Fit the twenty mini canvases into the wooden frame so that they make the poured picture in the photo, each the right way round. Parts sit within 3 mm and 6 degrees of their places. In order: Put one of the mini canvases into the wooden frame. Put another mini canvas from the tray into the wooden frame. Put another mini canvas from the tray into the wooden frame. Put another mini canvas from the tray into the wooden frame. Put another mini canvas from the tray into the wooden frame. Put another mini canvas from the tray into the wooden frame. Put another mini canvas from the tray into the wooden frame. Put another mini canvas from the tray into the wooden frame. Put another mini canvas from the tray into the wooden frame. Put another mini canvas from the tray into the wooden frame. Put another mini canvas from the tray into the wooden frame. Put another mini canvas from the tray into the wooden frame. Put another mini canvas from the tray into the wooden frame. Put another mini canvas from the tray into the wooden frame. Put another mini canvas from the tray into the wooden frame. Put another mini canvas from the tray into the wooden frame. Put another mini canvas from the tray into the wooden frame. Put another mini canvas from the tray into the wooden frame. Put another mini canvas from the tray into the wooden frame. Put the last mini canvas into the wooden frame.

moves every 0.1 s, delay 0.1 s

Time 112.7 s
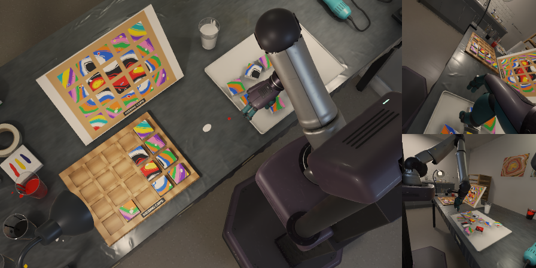C571 R553843399500600500413500451056t514515624i522586626m504586626r490543556l478542551e544713391

R531506522
R525507518500502500500
R518507513500502500500
R512507508
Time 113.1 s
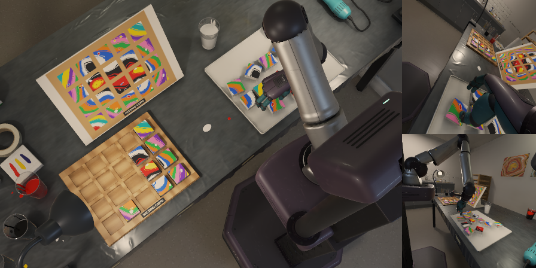C571 R561845405500600500412500453056t514515624i522586626m504586626r490543556l478542551e549718398

R506506504501502500500
hold
hold
R501500499
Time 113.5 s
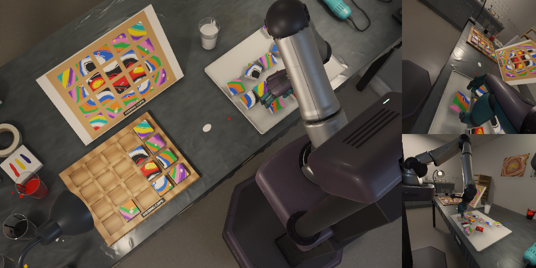C571 R563847407500600500411500455056t514515624i522586626m504586626r490543556l478542551e549719400

hold
hold
R501506500t501496500i502497500m502497500r500497510l501497509
R501512499
R501516499
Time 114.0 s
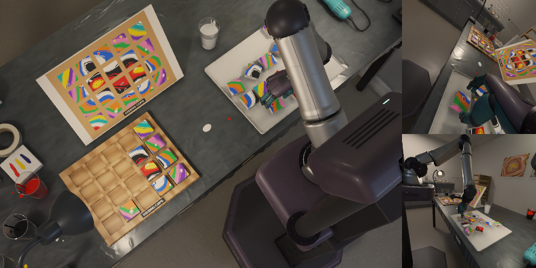C571 R563849407500600500411500455057t515512624i523583626m506583626r490540565l479539559e549721401

R501515500r500500502l500500502
R501512500r500500501
R500510500
R500507499
